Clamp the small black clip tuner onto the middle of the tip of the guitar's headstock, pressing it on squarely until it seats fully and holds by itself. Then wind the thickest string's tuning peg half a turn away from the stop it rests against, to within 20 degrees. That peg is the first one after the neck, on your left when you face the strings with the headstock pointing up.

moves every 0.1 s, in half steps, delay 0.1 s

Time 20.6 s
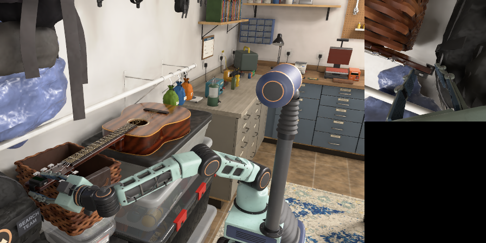C521 R390639469413513548468560426057e524621485

R493500506
R493500506
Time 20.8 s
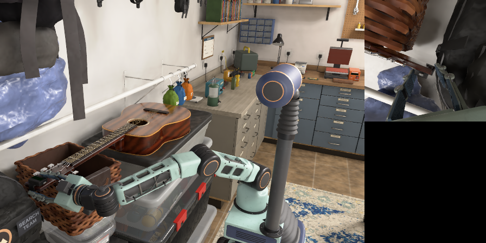C521 R389639470413513548468559426057e523621486

R494500504
R495500506
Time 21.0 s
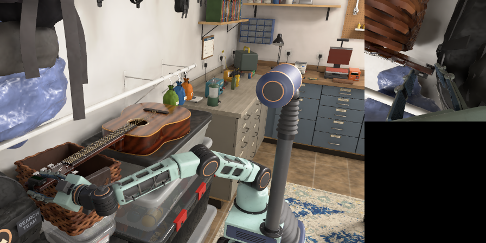C521 R389639471413513548468559426057e523622486

R498500505
R500500500
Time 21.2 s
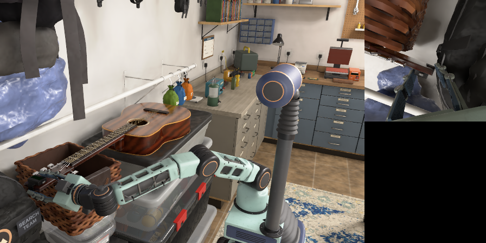C521 R389639471413513548468559426057e522622486

R500500500
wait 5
R499500497500500500500
hold
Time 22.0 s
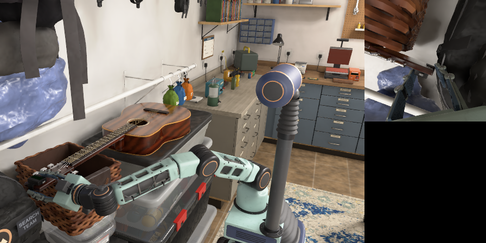C521 R388639471413513548468559426057e522622486

R500500496
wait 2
R500500496500502500510
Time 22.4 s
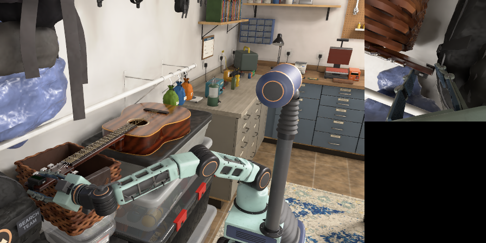C521 R389639471413513548468559426057e522622486

R500500496500500500508
hold
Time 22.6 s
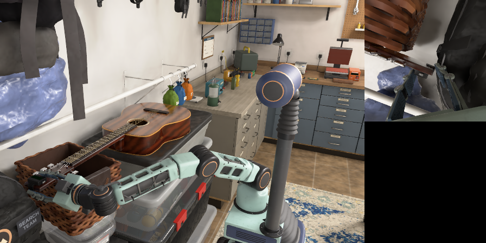C521 R389639471414513549468559426058e522623486

R501498498
R503498497
